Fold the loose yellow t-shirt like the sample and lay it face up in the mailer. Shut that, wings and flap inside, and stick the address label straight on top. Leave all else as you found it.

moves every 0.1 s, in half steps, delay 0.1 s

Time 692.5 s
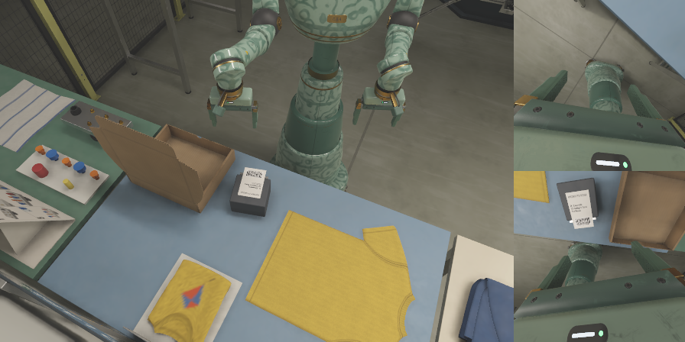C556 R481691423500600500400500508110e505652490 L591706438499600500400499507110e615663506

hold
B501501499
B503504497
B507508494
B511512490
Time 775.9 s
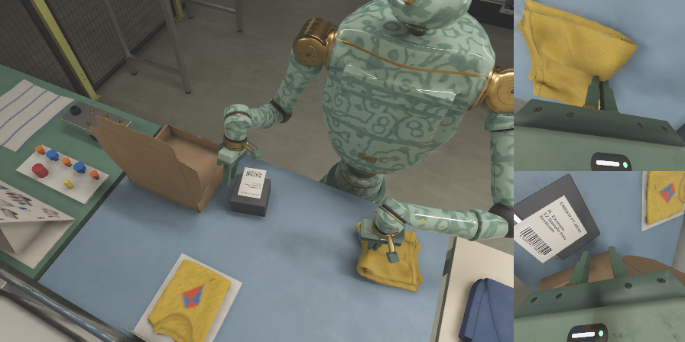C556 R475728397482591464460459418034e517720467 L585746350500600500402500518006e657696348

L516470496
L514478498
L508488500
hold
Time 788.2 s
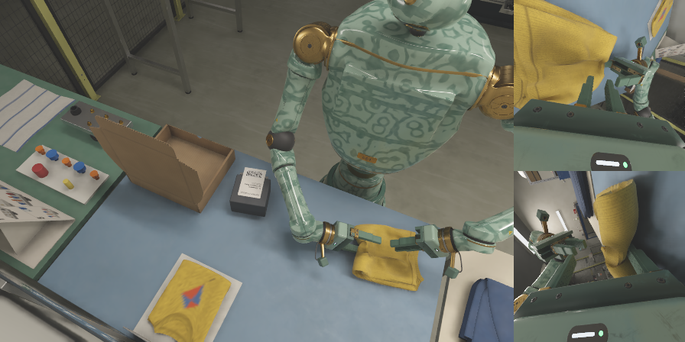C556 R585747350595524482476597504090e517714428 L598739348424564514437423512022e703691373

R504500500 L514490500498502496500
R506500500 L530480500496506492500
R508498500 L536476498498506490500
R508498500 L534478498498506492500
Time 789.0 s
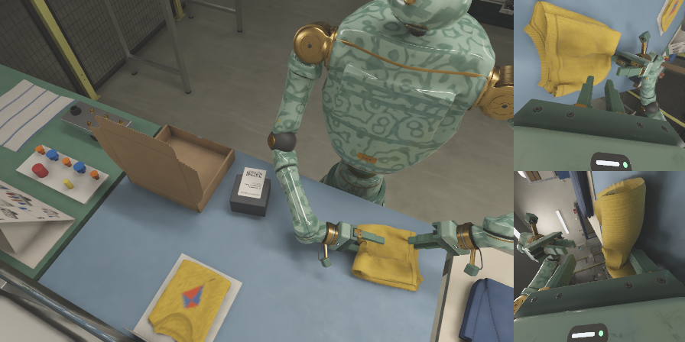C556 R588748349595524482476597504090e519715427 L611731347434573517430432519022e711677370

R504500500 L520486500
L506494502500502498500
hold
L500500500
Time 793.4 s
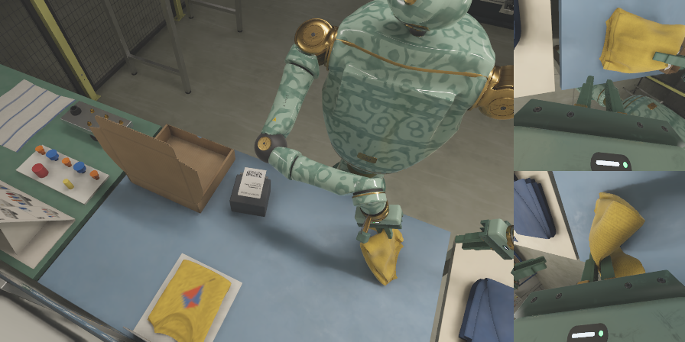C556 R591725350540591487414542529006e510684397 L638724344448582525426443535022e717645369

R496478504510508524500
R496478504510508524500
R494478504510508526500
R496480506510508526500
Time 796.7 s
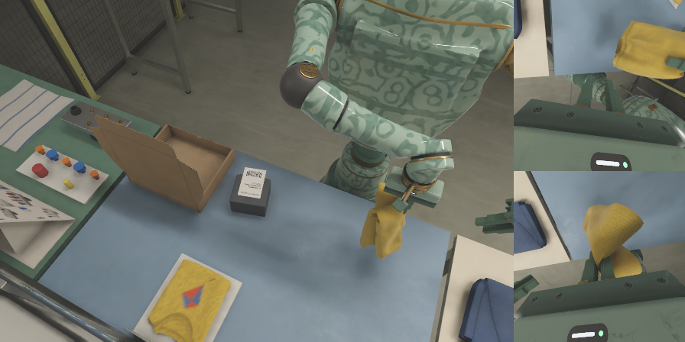C556 R589690352505600498410506543006e524619386 L638697344448582525426443535022e719625373

B500499500
B500495500
B499489500
B498483500
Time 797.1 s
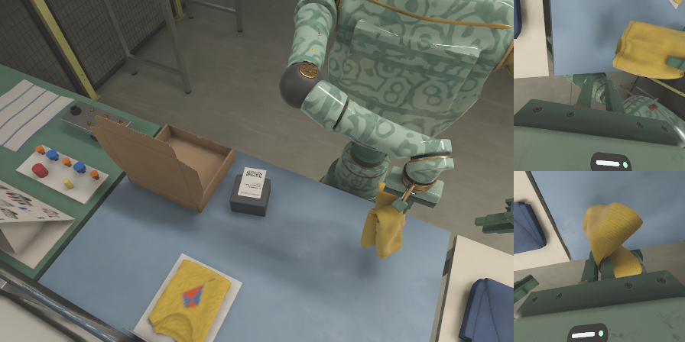C556 R588690352505600498410505543006e522619387 L637697345448582525426442535022e717625374

R496498504500502500500 B498477500
B498471500
B497465500
B496461500
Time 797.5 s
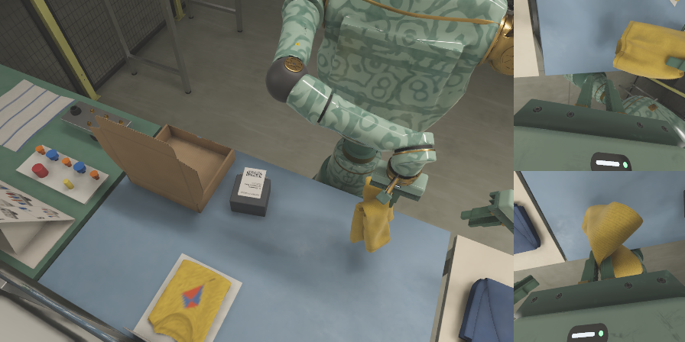C556 R579690358505600498410505543006e512619393 L627697350448582525426443535022e706625380

R498498502 B496456500
B496452500
B495448500
B495444500
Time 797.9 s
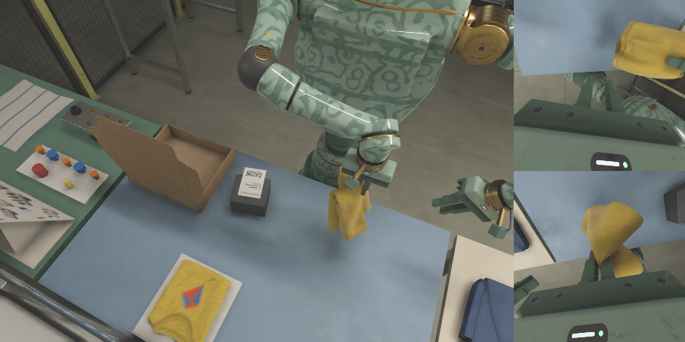C556 R562690368505600498410505543006e494619403 L610697360448582525426443535022e688625390

B495442500
B495440500
B495439500
B494437500
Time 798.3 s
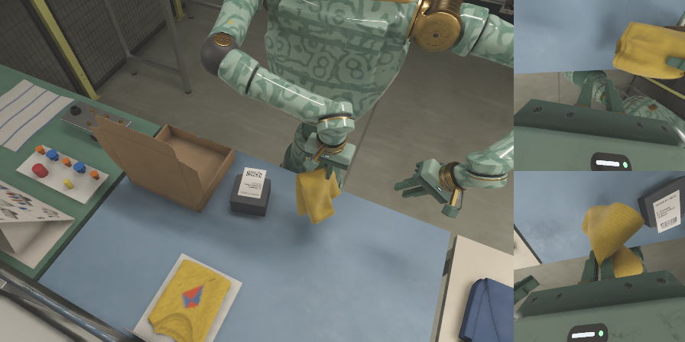C556 R542690379505600498410505543006e477619413 L591696371448582525426443535022e672625400

B494439500
B495440500
B495441500
B495442500
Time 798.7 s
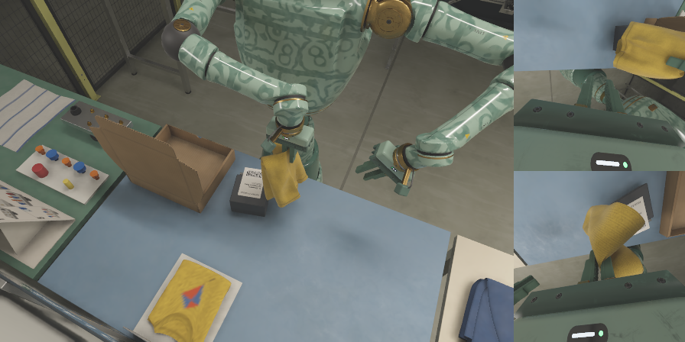C556 R516690394505600498410506543006e449619429 L565696386448582525426443535022e643625416

B495445500
B495448500
B496452500
B496456500
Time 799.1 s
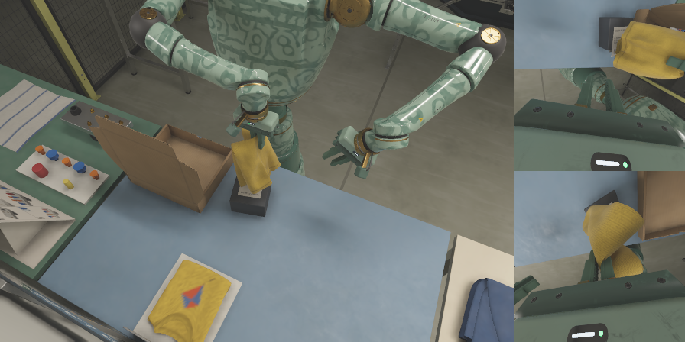C556 R496690405505600498410506543006e429619440 L545696398448582525426443535022e623625427

B496461500
B497465500
B498472500
B498478500
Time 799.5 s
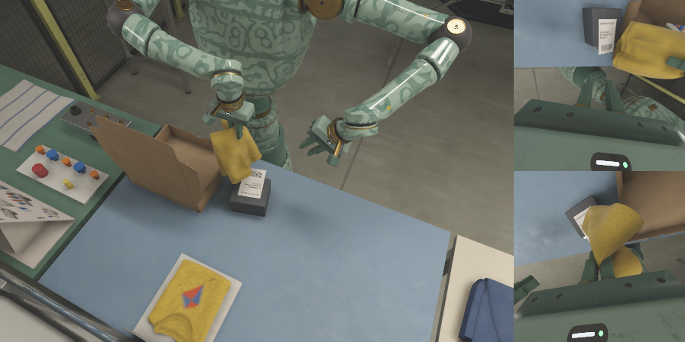C556 R483690413505600498410506543006e418619447 L532696405448582525426443535022e613625434

B498484500
B499489500
hold
hold
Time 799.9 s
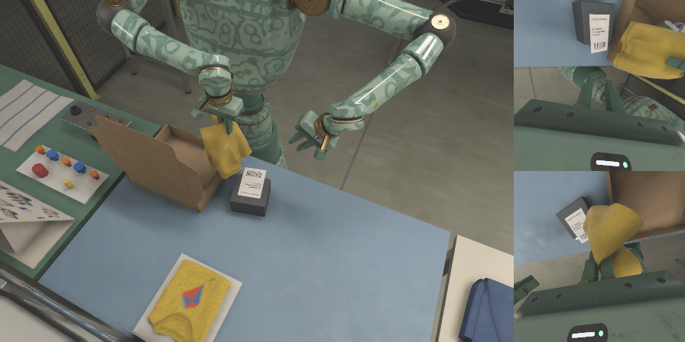C556 R477690416505600498410506543006e412619450 L525696409448582525426443535022e606625437

hold
hold
hold
hold
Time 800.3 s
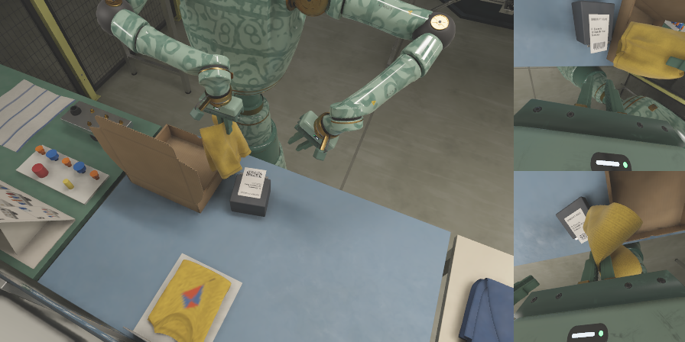C556 R477690416505600498410505543006e412619450 L525697409448582525426443535022e606625438

hold
hold
hold
hold
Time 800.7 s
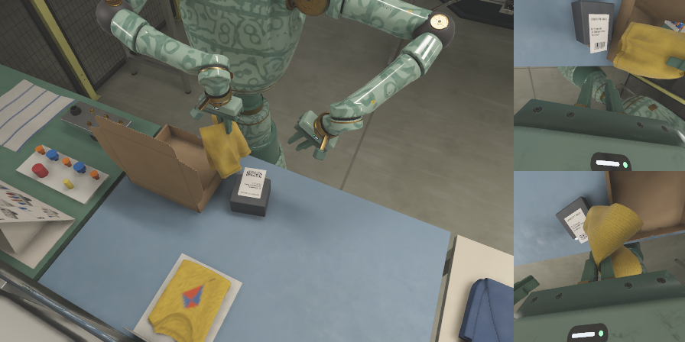C556 R477690416505600498410505543006e412619450 L525697409448582525426443535022e606625437

hold
hold
hold
hold
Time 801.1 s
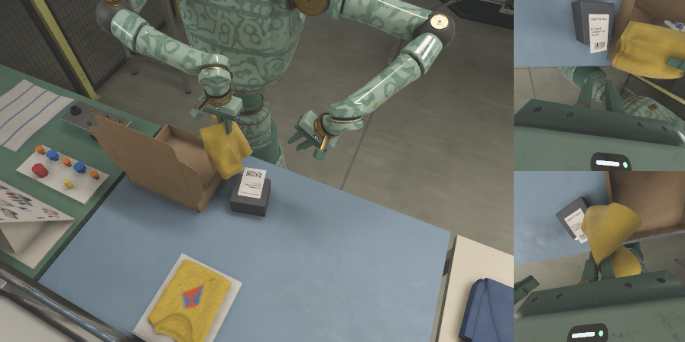C556 R476690416505600498410505543006e412619450 L525696409448582525426443535022e606625437

hold
hold
hold
hold
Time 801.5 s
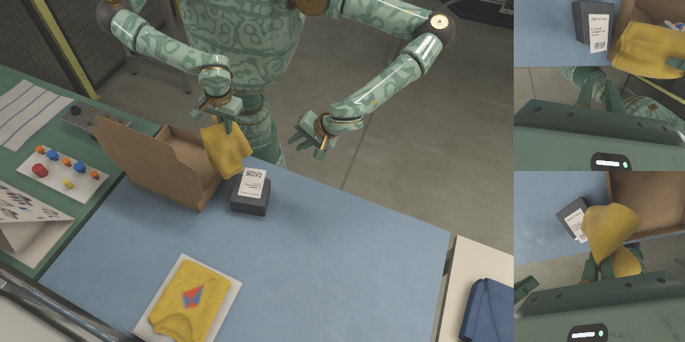C556 R476690416505600498410505543006e412619450 L525696409448582525426443535022e606625437

hold
hold
hold
hold
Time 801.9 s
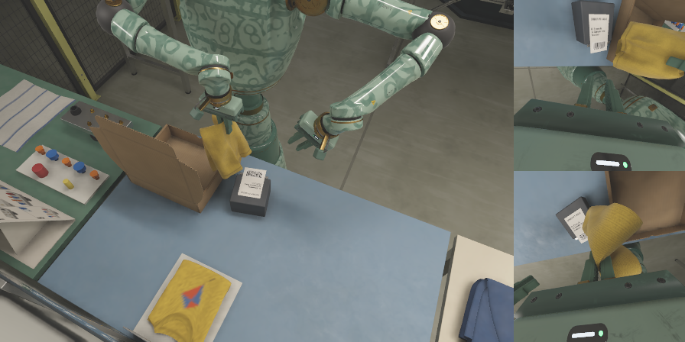C556 R476690416505600498410505543006e412619450 L525696409448582525426443535022e606625437

hold
hold
hold
hold
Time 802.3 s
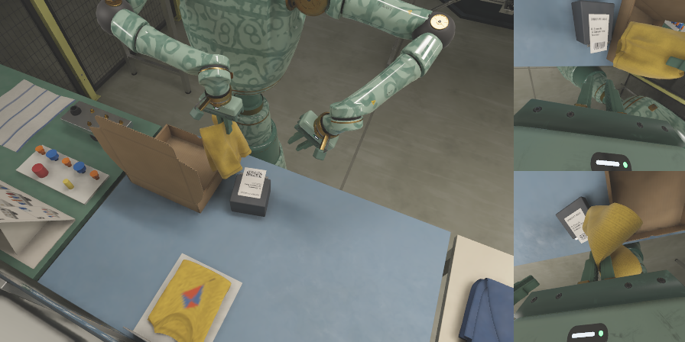C556 R476690416505600498410505543006e412619450 L525696409448582525426443535022e606625437

hold
hold
hold
hold
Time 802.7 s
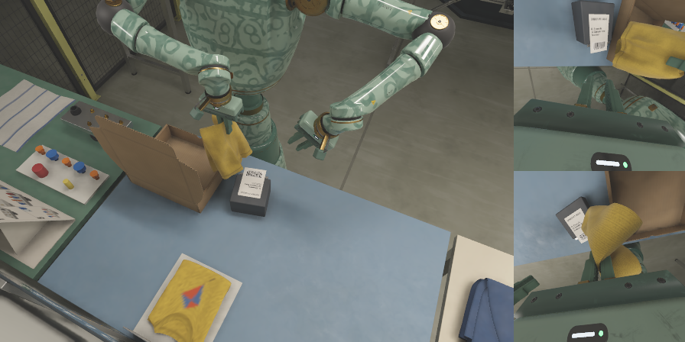C556 R476690416505600498410505543006e412619450 L525696409448582525426443535022e606625437

hold
hold
hold
hold
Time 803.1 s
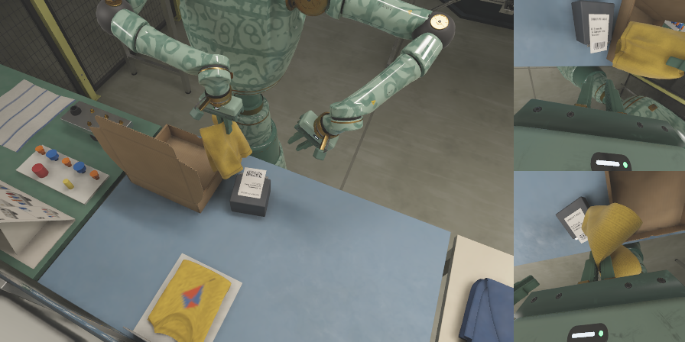C556 R476690416505600498410505543006e412619450 L525696409448582525426443535022e606625437

hold
hold
R490498504
R476498508
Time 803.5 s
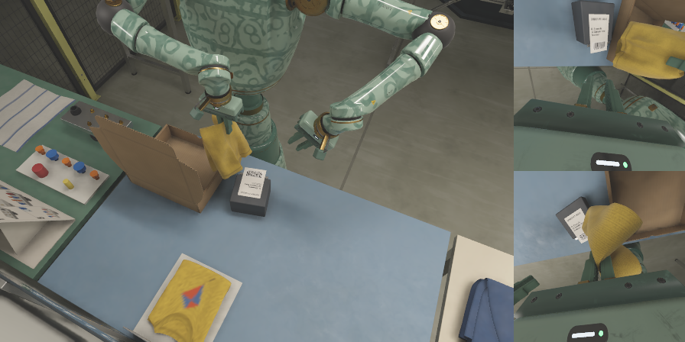C556 R476690416505600498410505543006e411619451 L525697409448582525426443535022e606625437

R460500512
R450500516502500502500
R440500518
R434500520502500504500
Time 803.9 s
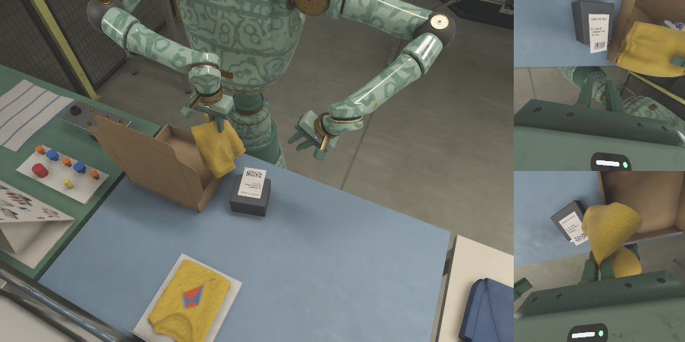C556 R467690419505600498410505543006e401618453 L525696409448582525426443535022e606625437

R432502522
R432502522
R432502522502500502500
R434502522502500504500
